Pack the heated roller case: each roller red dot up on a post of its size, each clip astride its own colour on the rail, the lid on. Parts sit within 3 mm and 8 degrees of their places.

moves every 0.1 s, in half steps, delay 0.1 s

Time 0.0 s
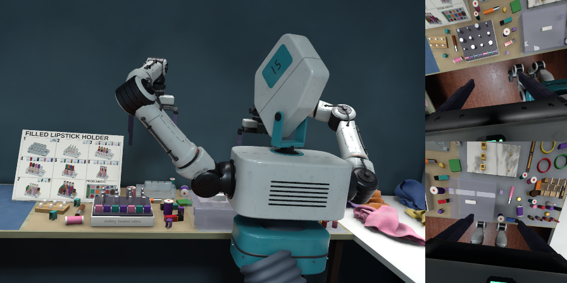C511 R550595646500600500599500515128e620539622 L454575597500600500599500515128e451527524

hold
R500496500 L500496500
R500486500e500486500 L500486500e500486500
R500472500e500470500 L500472500e500470500
R500460500e500460500 L500460500e500460500
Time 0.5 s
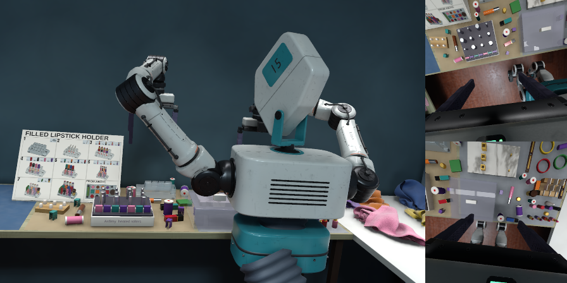C511 R550592646500600500599500515128e620538622 L454573597500600500599500515128e451526524

R500450500e498456498 L500452500e502456502
R500450500e498456498 L500452500e502456500
R500456498e500458500 L500454500e502458500
R500460500e500460500 L500458500e500460500
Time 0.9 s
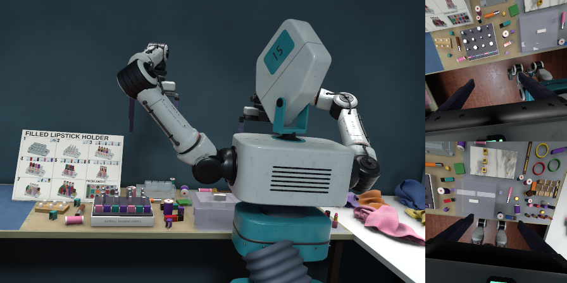C511 R550582646500600500599500515128e620528622 L453563597500600500599500515128e451516524

R500460500e500460500 L500460500e500462500
R500462500e500462500 L500462500e500462500
R500462500e500462500 L500464500e500462500
R500464500e500462502 L500464500e498462500
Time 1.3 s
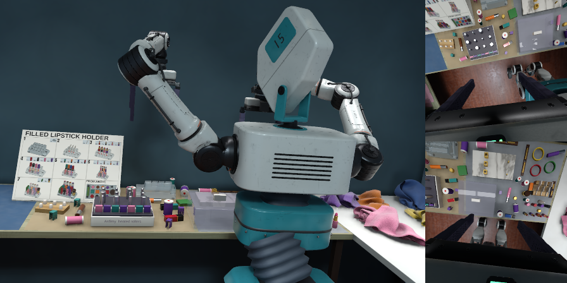C511 R550573645500600500599500515128e620519622 L453554597500600500599500515128e451507524

R500464500e500462502 L500462500e498460500
R500460500e500460500 L500460500e500460500
R500462500e500460500 L500462500e500462500
R500474500e502464502 L500472500e496464498
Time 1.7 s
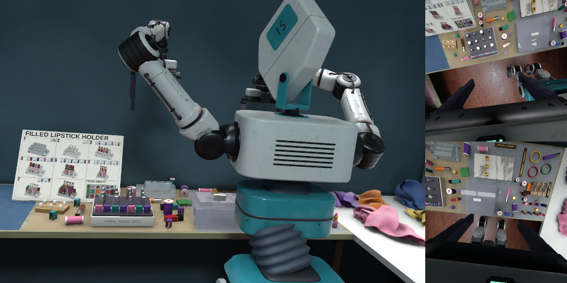C511 R550564645500600500599500515128e620511622 L453545597500600500599500515128e451499524

R500488500 Le496480498
hold
hold
hold
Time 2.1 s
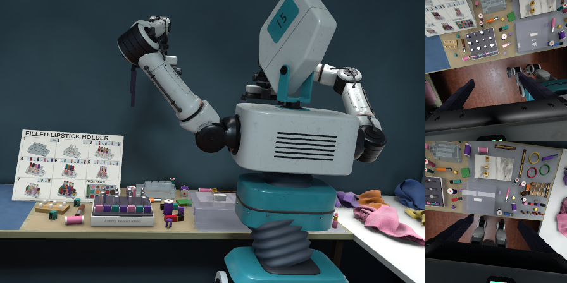C511 R550562646500600500599500515128e620506622 L453543597500600500599500515128e450494524

R500498500
R500502500500500500460
R508518502504498500460
R522542503510496500460
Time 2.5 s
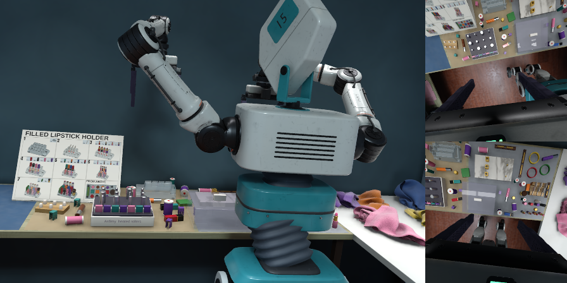C511 R550562646500600500599500516128e620506622 L453543597500600500599500515128e451494524

R536568505516492502500
R546588507520490505460
R552602507524488507460e576524502
R552606507526488507475e574526498
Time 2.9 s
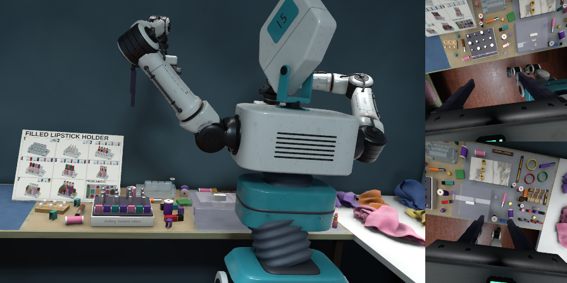C511 R558579647497599514598500522058e632510624 L453543597500600500599500515128e451494524

R552606505524488507500e568534498
R552606505524488507500
R552604505524488507500
R550604505522488507500
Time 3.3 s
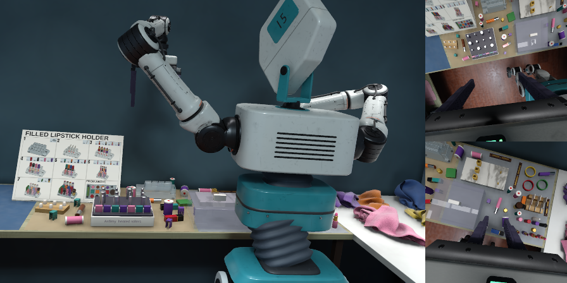C511 R570603649490594532595500531044e647517623 L453543597500600500599500515128e451494524

R548606505522488509500
R546606505522488509500
R540596503520490507500e554592492
R534580503518492507500e553598481
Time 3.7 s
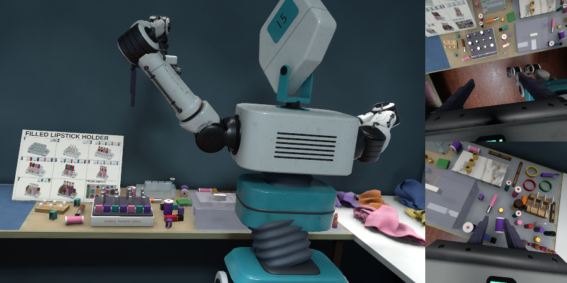C511 R580627649480587545592500539044e660533623 L453542597500600500599500515128e451494524

R526558503514494504500e547578477
R518536505508496502500e531548481
R508516504504498502500e514518492
Re502504496
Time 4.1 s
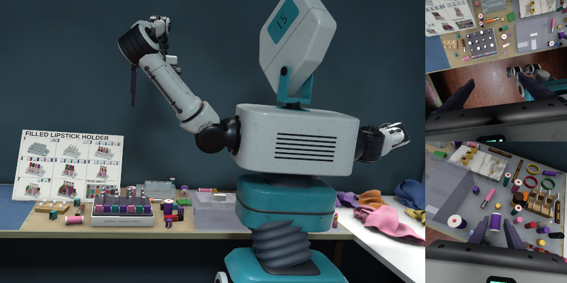C511 R586639650476582551590500543044e669550619 L454543597500600500599500515128e451494524

hold
L500500500
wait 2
R500516504
R500534506
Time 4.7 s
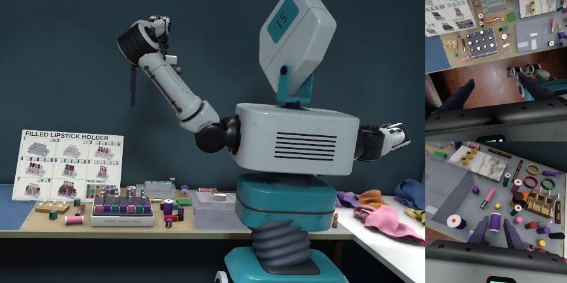C511 R585639650475582552590500543044e670550619 L453542597500600500599500515128e451494524

R500540502500502498500
R500538500
R500532500
R500526500500498500460
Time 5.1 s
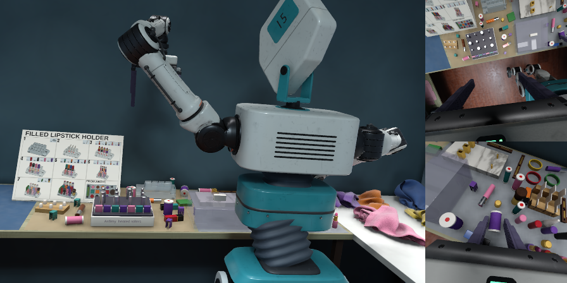C511 R585647651476582552591499542044e667556620 L453542597500600500599500515128e451494524

R500518500500500500460
R500510500500500500460
R500504500500500500460
R502502500500500500490
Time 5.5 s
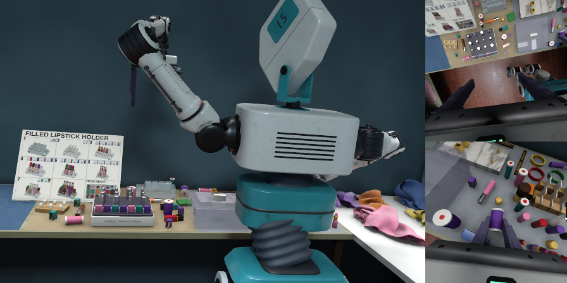C511 R585651651476582552590499543034e667559620 L453542597500600500599500515128e451494524

R500502500500500500490
R500502500500500500490
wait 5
R500476500
R500448502498496500500
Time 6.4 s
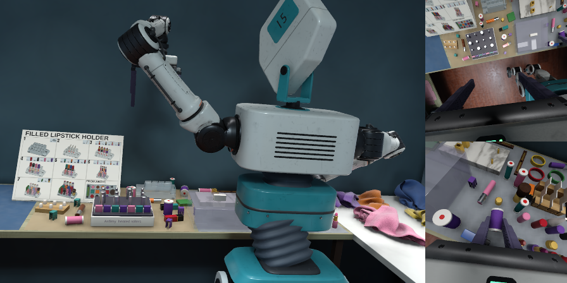C511 R585650651476582552590499543034e667559620 L453542597500600500599500515128e451494524

R492428512490484496500
R483420522480470489500
R479430529476460483500e482408507
R477446533475454479500e470438515
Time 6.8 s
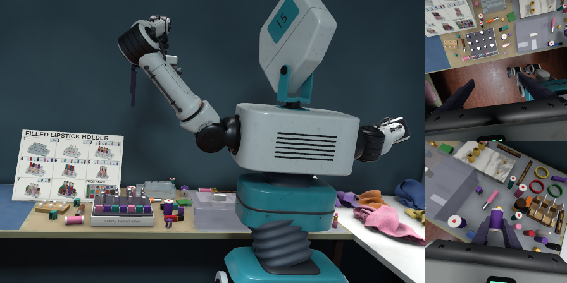C511 R583634654473588540582499557034e669545619 L454542597500600500599500515128e451494524

R477458535477450477500e451454525
R477468535477448475500e433468534
R477476537481448471500
R479482537483448469500
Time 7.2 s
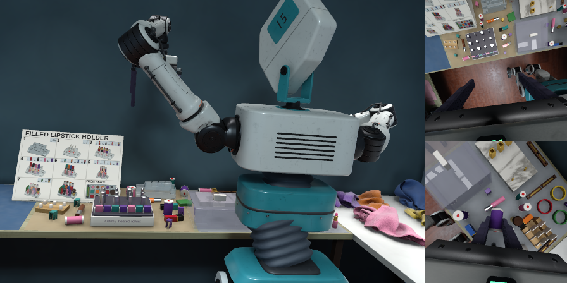C511 R578626662481597513555499584034e658534624 L453542597500600500599500515128e451494524

R483484540487448468500
R485484542489446468500
R483482546493446466500
R485482548497448466500e388500513
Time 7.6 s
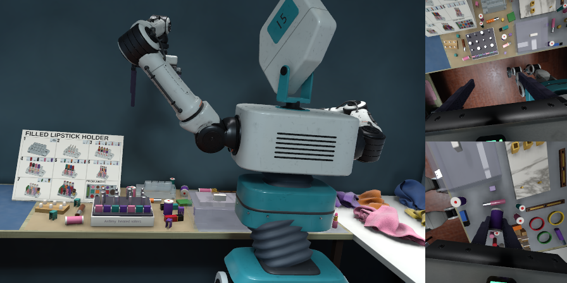C511 R574622671503600499517501599034e637534633 L453542597500600500599500515128e451494524

R485482552503448464500e390500503
R486484554507448464500e396508497
R484486556511448464500e406510489
R484486560513446466500e418510486
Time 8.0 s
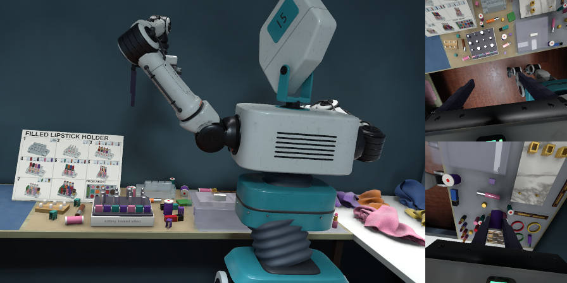C511 R570619682529596506477501597034e612536634 L453542597500600500599500515128e451494524

R482488560517446468500e432506486
R480490561519448469500e450512485
R478490563523446471500e470516493
R476494563525446473500e490516498
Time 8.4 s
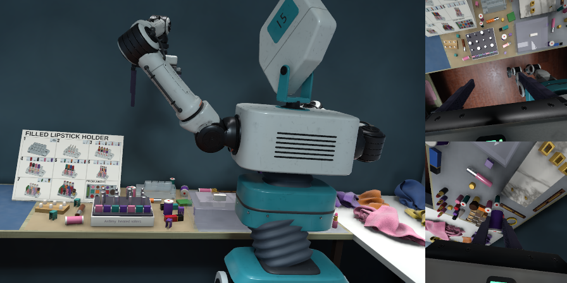C511 R566616695544584532440501580034e596539631 L453542597500600500599500515128e451494524

R474496561527448477500e504508500
R472498559529448479500e516514506
R474498553527452483500
R477498543522462489500e520506507
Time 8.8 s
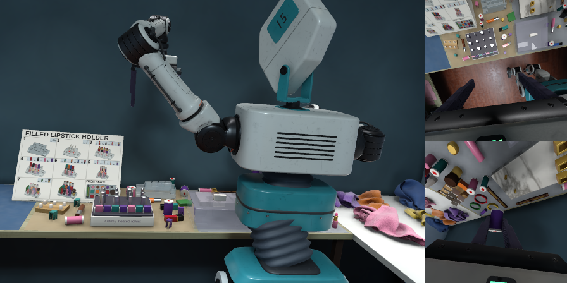C511 R560615708538567564414501550034e595542631 L453542597500600500599500515128e451494524

R481498529516472494500e522506507
R489502518510484498500e518512507
R496500508506492498500
hold
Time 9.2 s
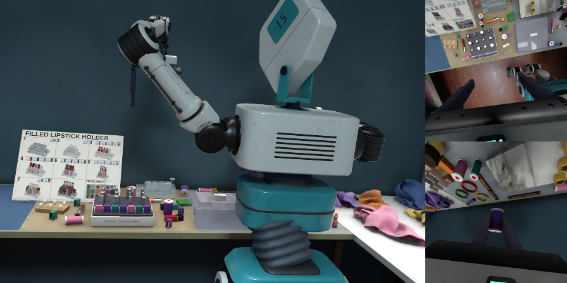C511 R556615714528558577406500534034e599544632 L453542597500600500599500515128e451494524

R500498500500500500500
hold
hold
hold
B500500502
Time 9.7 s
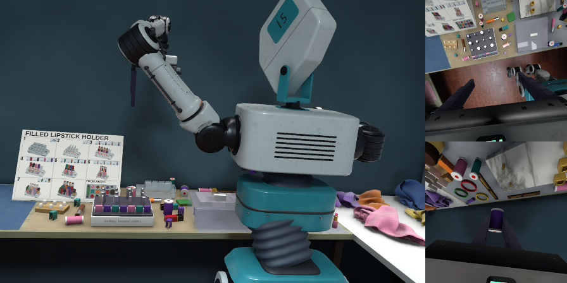C511 R556615714528557577406500533034e599544632 L453542597500600500599500515128e451494524

B500500508
R500500500 B500500518
B500500529
R498500500 L498500498 B500500539
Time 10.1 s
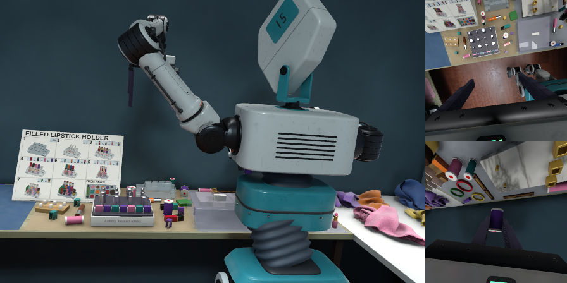C511 R550615713525557578405500530034e597544633 L451542592500600500598500519128e451494521

R496500500 B500500548
B500500556
L500500498 B500500563
R498500498 B500500568
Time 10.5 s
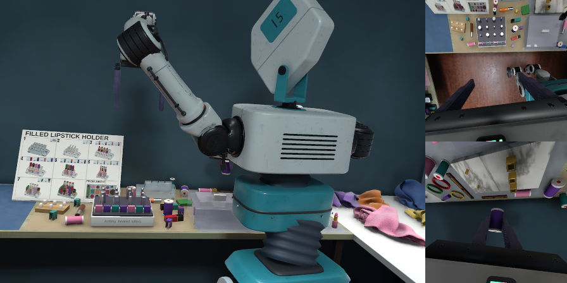C511 R521615709512557581401500515034e582545637 L444542574500600500594500534128e454494504

L500500498 B500500572
R498500498500498500500 B500500576
B500500577
R500498500 B500500576
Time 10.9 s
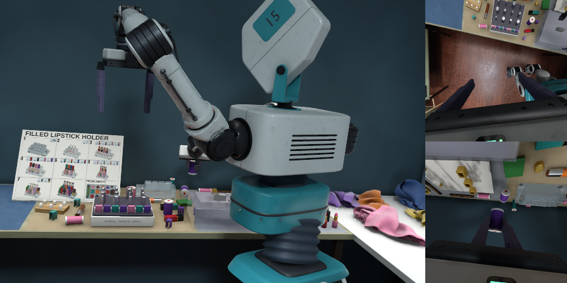C511 R483615694493557582400500491034e559545638 L438542545500600500584500555128e464494481

B500500574
B500500571
B500500567
B500500561
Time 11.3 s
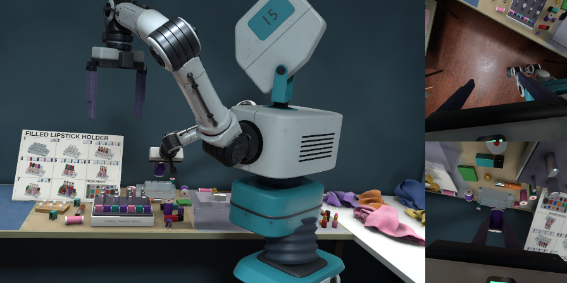C511 R449615672475557578405501469034e536545635 L440542517500600500569500572128e480494459

R502500502 B500500553
B500500544
B500500535
L500500502 B500500525
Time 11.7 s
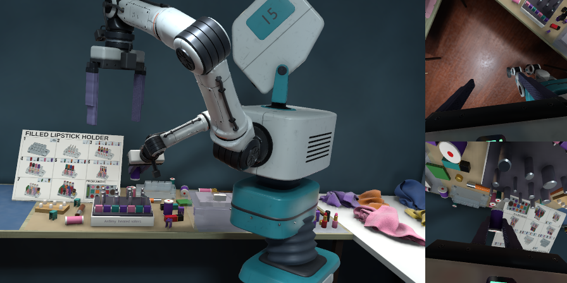C511 R430615653463557573411500454034e520545629 L444542498500600500557500582128e494494446

R502500502 B500500515
R502500504 L500500504
hold
hold
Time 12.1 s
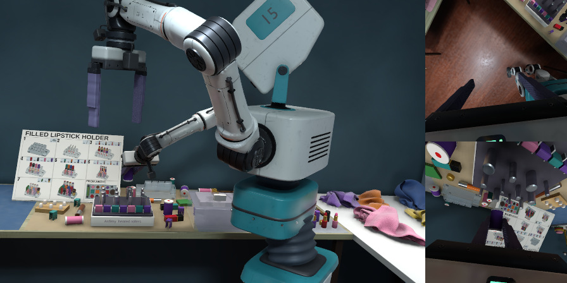C511 R426615648460557571413500451034e515544627 L446542493500600500554500584128e499494443

hold
R500498498500502500500
hold
hold
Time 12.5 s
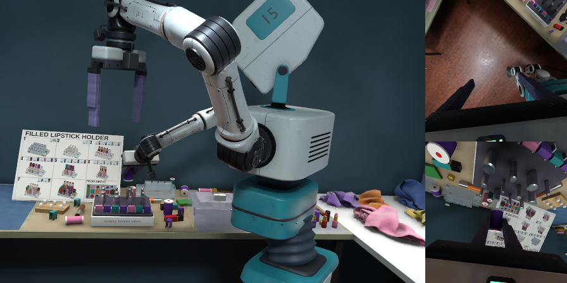C511 R426615648460557572413500452034e515544627 L446542494500600500554500584128e499494443

R504508504
R508516508500502500500
R508516510
R506514508500502500500
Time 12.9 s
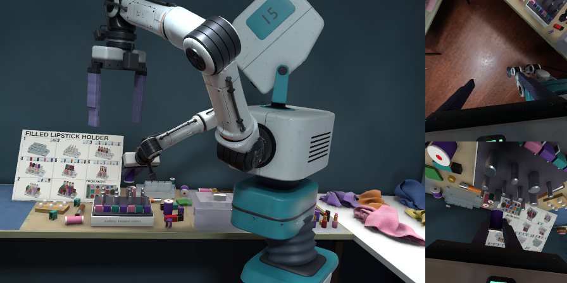C511 R427617649461557572412500452034e515545627 L446542494500600500554500584128e499494443

R504508504
hold
hold
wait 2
R500514500
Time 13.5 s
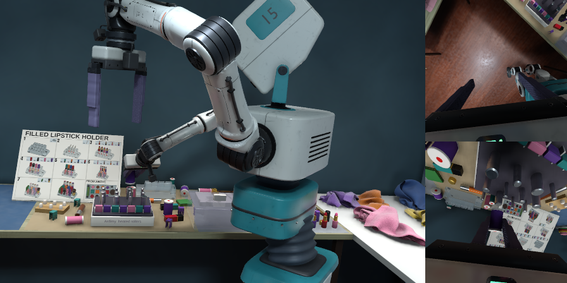C511 R427618650462557572412500453034e515546628 L446542494500600500554500584128e499494443

R498532500502500502500
R498542500
R500544498e498542496
R500542500e500544498
